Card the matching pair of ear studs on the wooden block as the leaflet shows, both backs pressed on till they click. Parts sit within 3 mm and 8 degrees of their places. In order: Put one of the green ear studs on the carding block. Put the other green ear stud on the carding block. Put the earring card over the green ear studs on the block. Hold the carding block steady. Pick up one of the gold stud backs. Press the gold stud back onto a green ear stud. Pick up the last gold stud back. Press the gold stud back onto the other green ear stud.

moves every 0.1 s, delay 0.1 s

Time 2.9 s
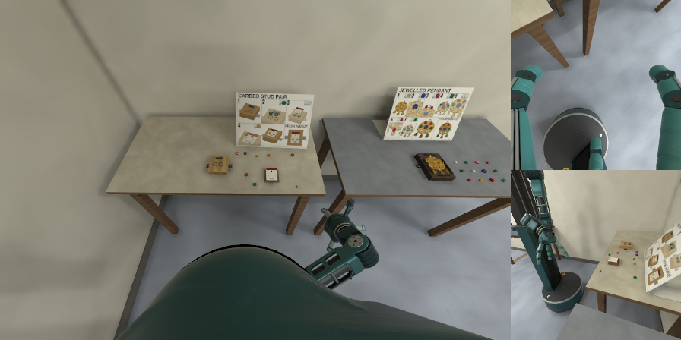C554 R579683315533590528549509413148t500416653i573542653m427542653e511648253

hold
B503500496
B512500487
B523499474
B535499460
R500502504 B545498450
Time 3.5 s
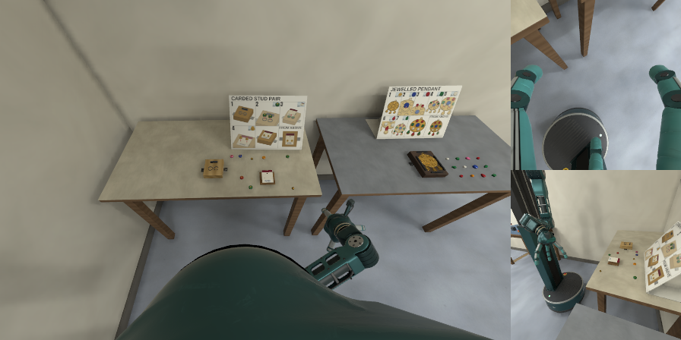C554 R579683315533590529549509413148t500416653i573542653m427542653e511648253

R501501503 B553497440
R501501501 B559496432
B564496428
B567496426
R501500501 B567495425
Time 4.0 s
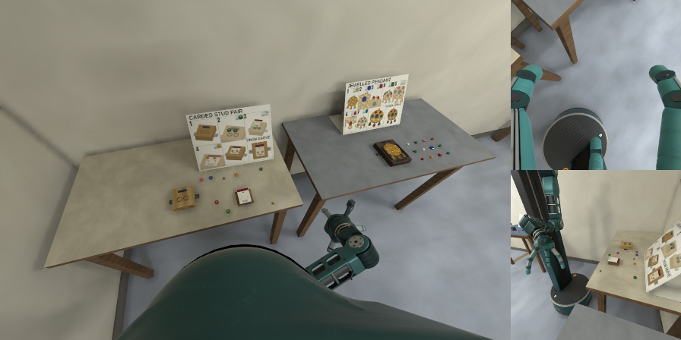C554 R579683315533590528549509413148t500416653i573542653m427542653e511648250

B565495426
B560496433
B554497441
B546497449
B537498459
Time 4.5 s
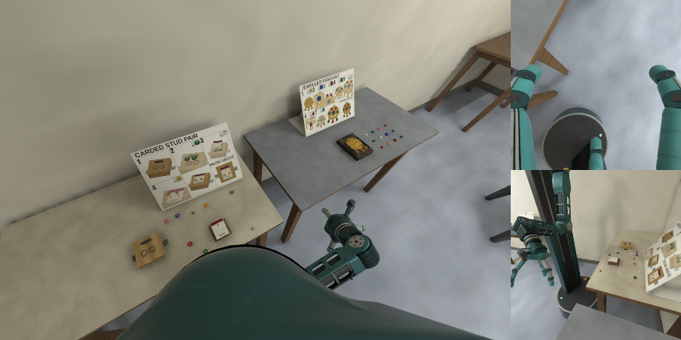C554 R579683314533590528549509413148t500416653i573542653m427542653e511648250

B525499473
R499499499 B514499486
hold
hold
hold
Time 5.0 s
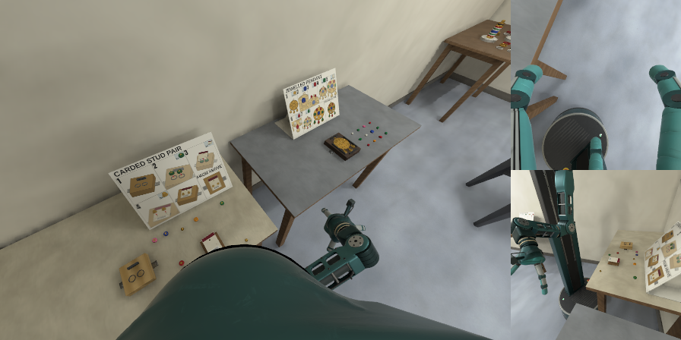C554 R579683314533590528549509413148t500416653i573542653m427542653e511648253

hold
hold
hold
hold
hold
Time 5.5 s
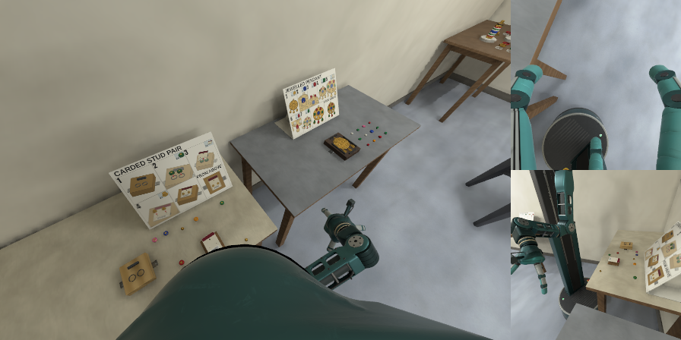C554 R579683314533590528549509413148t500416653i573542653m427542653e511648253

B500500500
hold
hold
hold
hold
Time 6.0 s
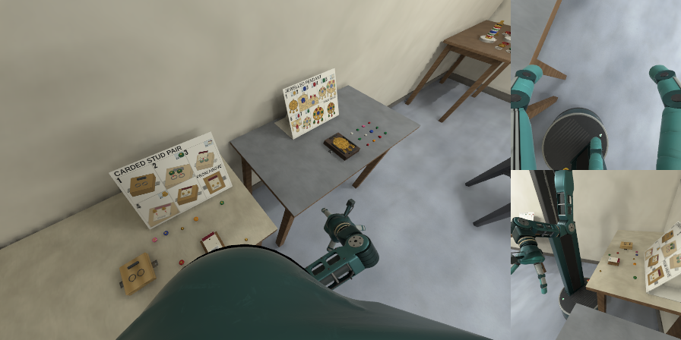C554 R579683315533590528549509413148t500416653i573542653m427542653e511648253

hold
hold
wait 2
R497497501t500503500i498499500m502499500
R494494502t500508500i493496500m507496500
R487492504t500512500i490494500m510494500
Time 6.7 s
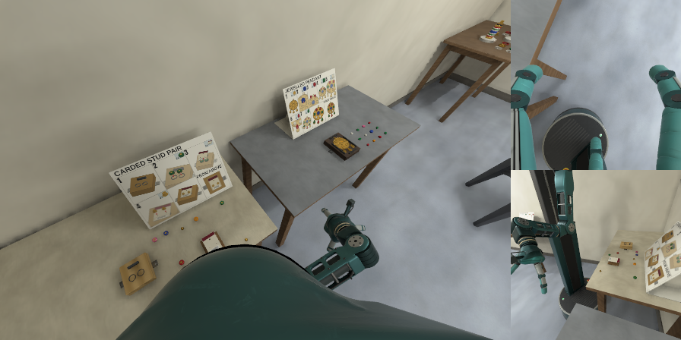C554 R578682315533590528549509413148t500417653i572542653m428542653e511648253

R480492507500499499500t500510500i491495500m509495500
R472492510500497499500t500508500i491495500m509495500
R466493512500495499500t500505500i491495500m509495500
R462495513501493499500t500505500i491495500m509495500
R460496513502491499500t500506500i491495500m509495500
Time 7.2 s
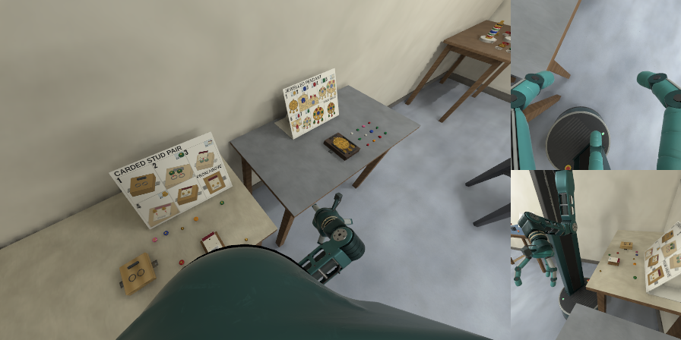C554 R566678319533590529552508415117t500432653i558533653m442533653e505649251

R460497513502490499500t500507500i491495500m509495500
R460497513503490499500t500508500i490494500m510494500
R461498513505489500500t500508500i490494500m510494500
R462499513506489500500t500508500i490494497m510494497
R461500513506489501500t500508499i490494491m510494491
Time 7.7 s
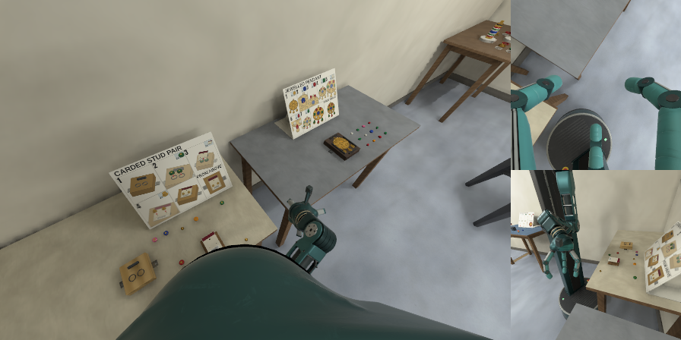C554 R545676326530587539567511426088t500443653i543525653m457525653e497649245

R462500513507489501500t500508499i490494487m510494487
R463501513508489502500t500510496i490494487m510494487
R464502512508489502500t500512492i496498494m504498494
R463502512507489502500t500511489i497498496m503498496
R462502513505489502500t500512488i498499498m502499498
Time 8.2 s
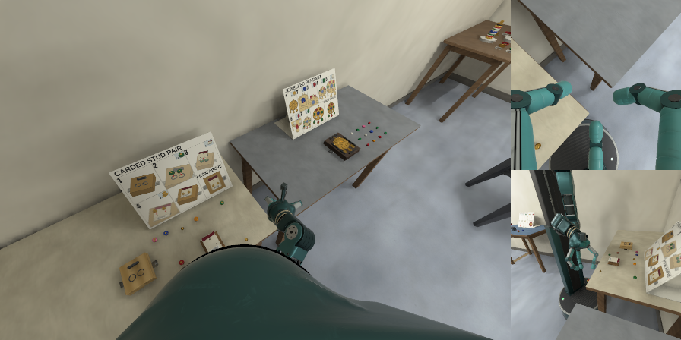C554 R525677334519582555579520443054t500458648i528516638m472516638e492649239

R461503514502489502500t500508497
R461504514498490502500t500507500i490494495m510494495
R462504514494490502500t500497500i499500500m501500500
R463503514491491501500t500499496
R465504514490491500500t500500496
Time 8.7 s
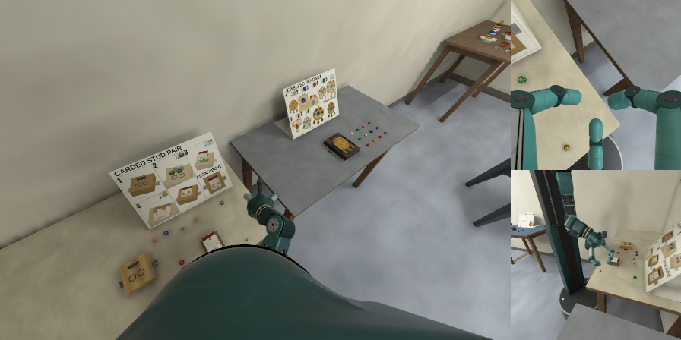C554 R504678341506582557588523459036t500470640i521512634m479512634e495649240

R466505513489491500500t500504498i495497498m505497498
R467506512488492499500t500499500i501500501m499500501
R467506512488492499500t500502499i498499499m502499499
R468507513488492499500t500500499i503502502m497502502
R469508513488492499500t500501500i502501501m498501501
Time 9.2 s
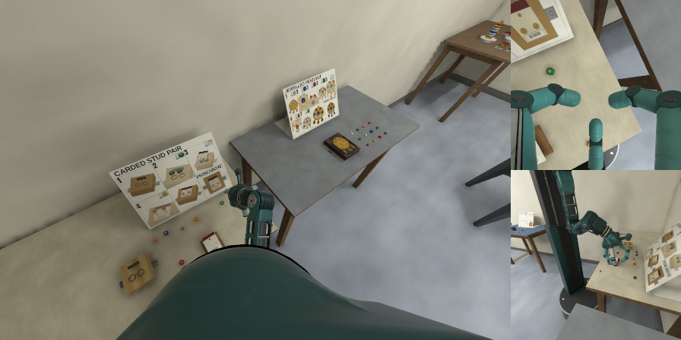C554 R485681347500592539594514469039t500470637i523513636m477513636e498649256

R470510512488492499500
R470511511488492499500
R472512511488492499500
R473514511488493499500
R474518510488494499500
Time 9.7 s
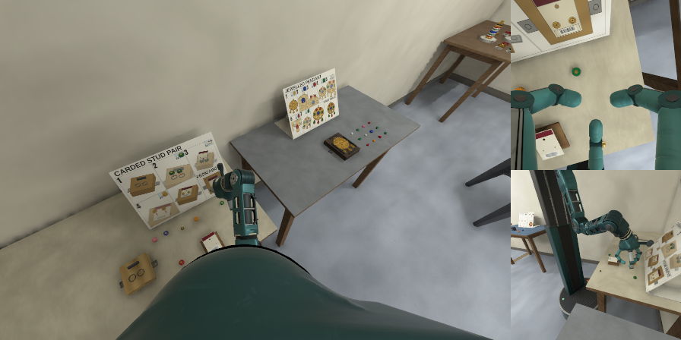C554 R468688354498599515598504482041t500471636i525514637m475514637e493642279

R477520509490496499500
R482522507493497499500
R488522504496498500500
R494518502498499500500
R498512501
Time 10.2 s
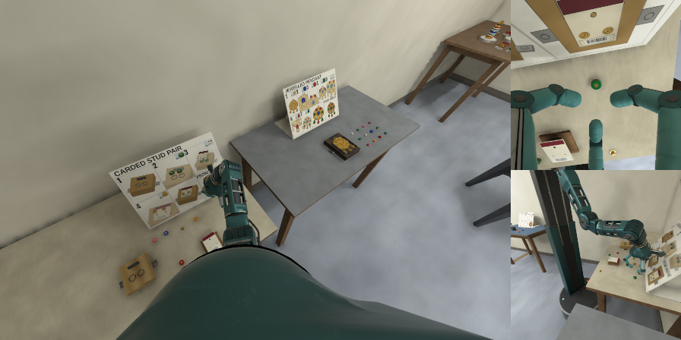C554 R458698357500600501599500487041t500471636i525514637m475514637e489637289

R499506500
R500502500
hold
hold
R501507500t500503500i498499500m502499500
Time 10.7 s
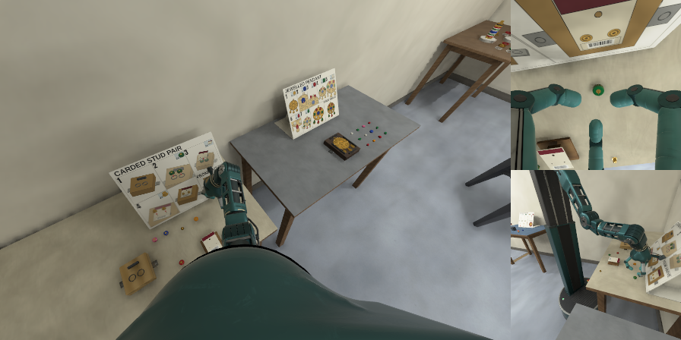C554 R458702357500600500599500488041t500471636i525514637m475514637e488636291

R503514501t500506500i496497500m504497500
R503520501
R503522501t500504500i496497500m504497500
R501520501t500503500i496497500m504497500
R500514501i496497500m504497500
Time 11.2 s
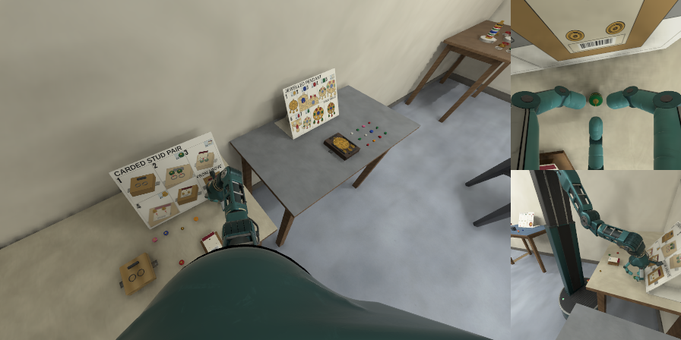C554 R459711357500600500599500488029t500477636i520512637m480512637e488635293

R500508500t500503500i496497500m504497500
Rt500503500i496497500m504497500
Rt500504500i496497500m504497500
Rt500504500i495497500m505497500
Rt500504500i495497500m505497500
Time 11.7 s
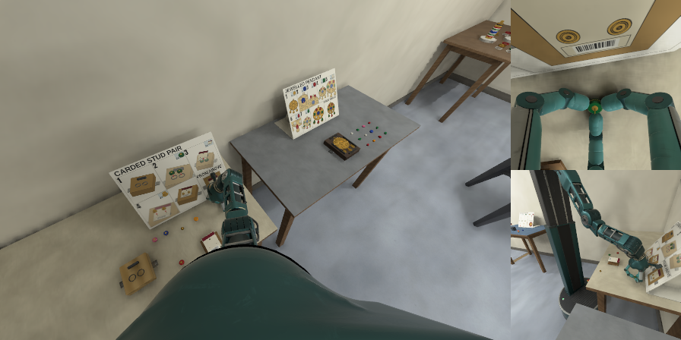C554 R459713358500600500599500488017t500482637i514508637m486508637e488633294

Rt500500499i498499498m502499498
Rt500502497i496498495m504497495
hold
R500500500i497498497m503498497
R500495500i497498498m503498498
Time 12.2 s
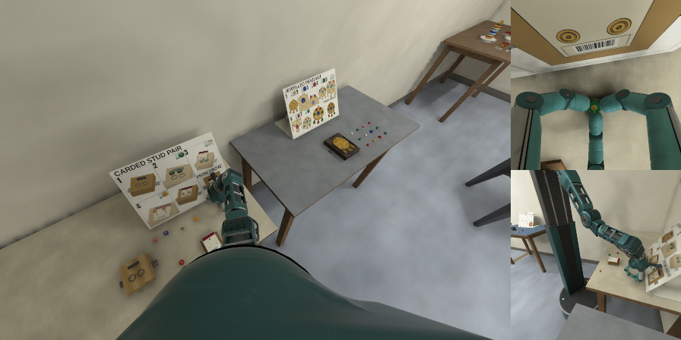C554 R459713358500600500599500488015t500482636i513507635m487507636e488633294

R499489499
R497481496501499501500
R495474493503498501500
R491470488508496503500
R487469483511495504500
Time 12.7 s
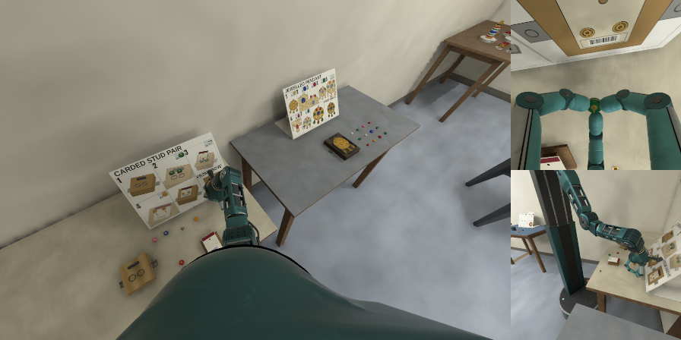C554 R457704356499600504599502490015t500482636i513507635m487507636e488637289

R484472477513493505500
R481475475515491506500
R479480473515489506500
R478482472515489507500
R477485471515489508500
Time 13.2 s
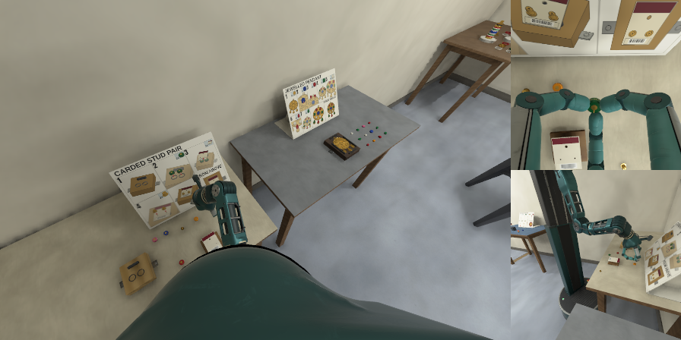C554 R446690343484594531599514510015t500482636i513507636m487507636e492647264

R476488470514489508500
R476490469513489509500
R475491468513489509500
R472493465510488508500
R469494462506487505500
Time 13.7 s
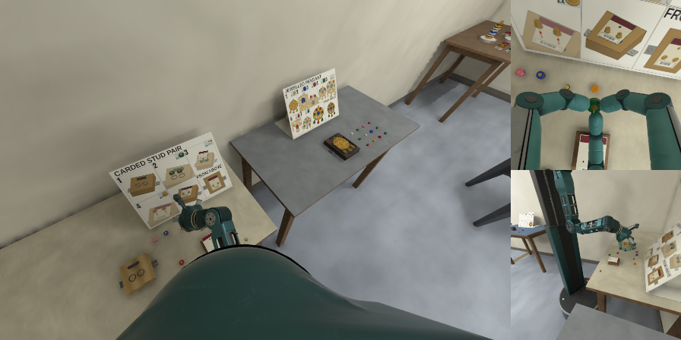C554 R434684328465582546592522531015t500482636i513507636m487507636e496649249

R468496462499487500500
R468497464494487495500
R471499468490488491500
R473500470489488489500
R473502471489489488500
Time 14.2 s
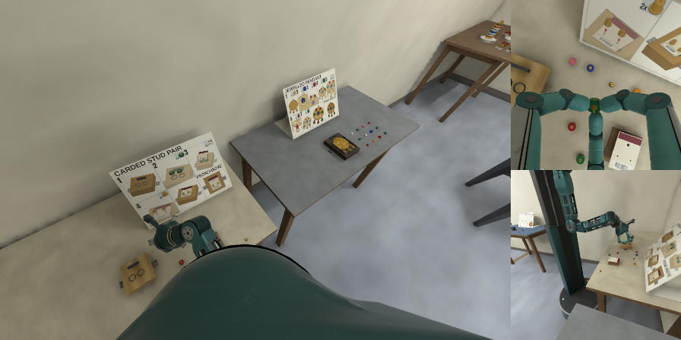C554 R418683309462587532584519550015t500482636i513507636m487507636e496649247

R473503471490489487500i498497499m503497499
R473505471491489486500i498497499m503497499
R474507471491490486500i498497499m503497498
R474510472491490486500i498497498m503497497
R474513473492490486500i498497498m503497497
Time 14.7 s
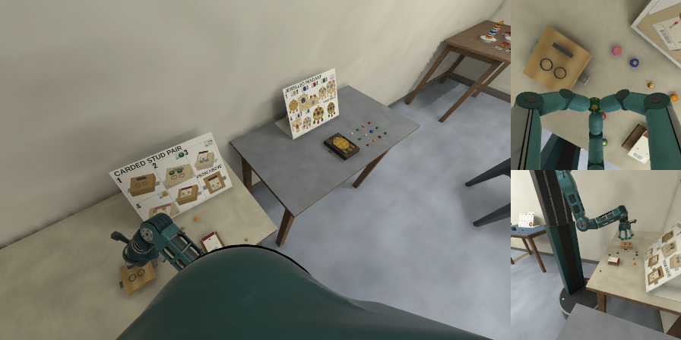C554 R404686292481598510577508563014t500482636i513507636m488507636e481647258

R476518474494492487500i498497498m502497498
R479522476495494489500i497497498m502497498
R487522484497496493500i497497498m502497498
R494518493i498497498m502497498
R498510498499500500500i498497498m502497498
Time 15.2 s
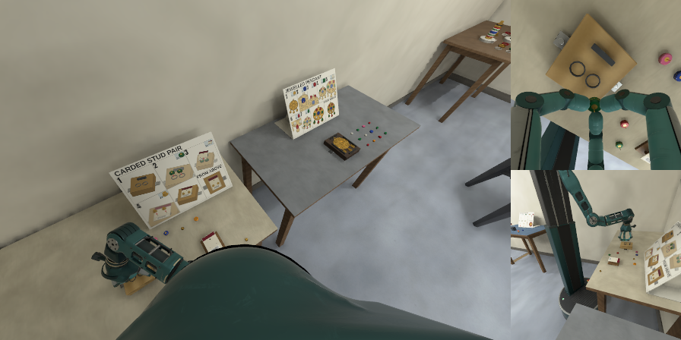C554 R395696281500600500570499572014t500482636i513507636m488507636e466641263

Ri498497498m502497498
Ri498497498m502497498
R501500500i498497498m502497498
R500501500i498497498m502497498
R496505501i498497498m502497498
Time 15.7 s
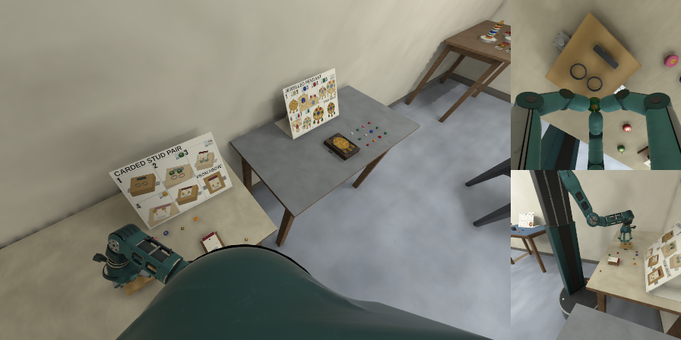C554 R394698281500600500570500571014t500482636i513507636m488507636e465641263

R492509502i498497498m502497498
R492512502i498497498m502497498
R494513501i498497498m502497498
R497512501i498497498m502497498
R500510500i498497498m502497498
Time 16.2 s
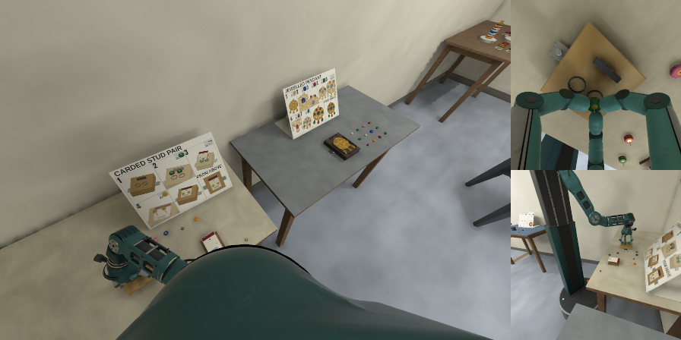C554 R391703281500600499570500571014t500482636i513507636m488507636e462639264

R501506500i498497498m502497498
R500503500i498496498m502497498
Ri498496497m502497498
Ri498496497m502497498
R501501500i498496498m502497498
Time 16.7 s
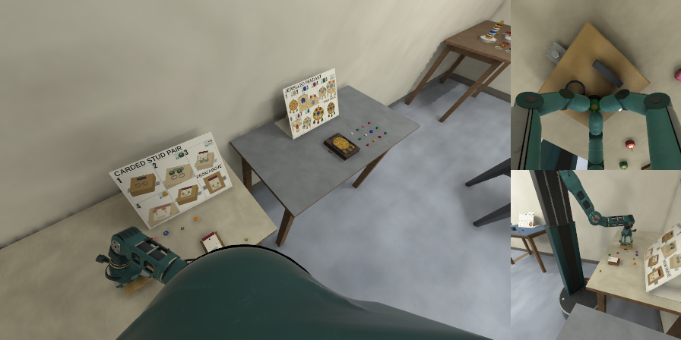C554 R391706281500600500570500571014t500482636i513507636m488507636e461639264

Ri498496498m502497498
Rt500502499i498497499m501498499
Rt500501500i499499500m500499500
R501499500t500499500i501500500m499500500
R501495500t500498500i501501500m499501500
R502490500t500498500i502501500m498501500
R505483501502501504500t500496500i505503500m494503500
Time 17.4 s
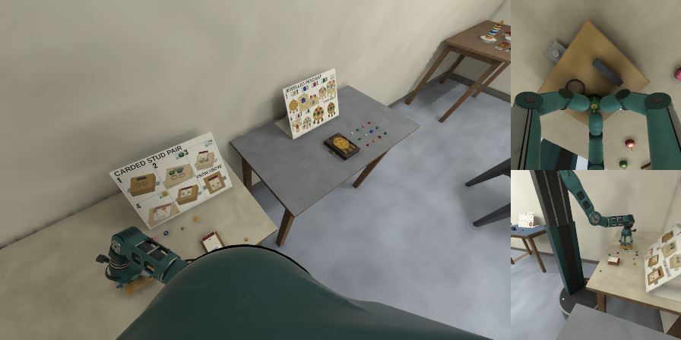C554 R391705281500600500570500571016t500481636i513508636m487507636e462639264

R510479501503501507500t500491501i510506500m490506500
R516478500504502511500t500491501i510506500m489506500
R520479500505503515500
R525483501506503517500t500498500m496502501
R528486502506504517500
